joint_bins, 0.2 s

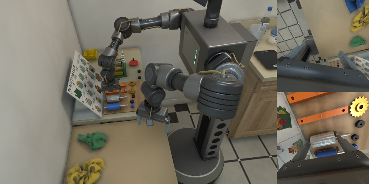R joints 87 11 -118 74 -62 5 68, 577 -145 54, 0 0 -100, -100 6 0, 94. L joints 137 49 -130 132 -69 20 -136, 401 340 313, 0 0 -100, 84 -54 0, 110. Torso joints 841. Base. Camera 508 874 1059, -7 -71 -70, -99 16 -6

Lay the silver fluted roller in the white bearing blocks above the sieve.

126 128 127 126 129 128 126 218 128 128 128 128 128 128 128 255 128 128 128 128
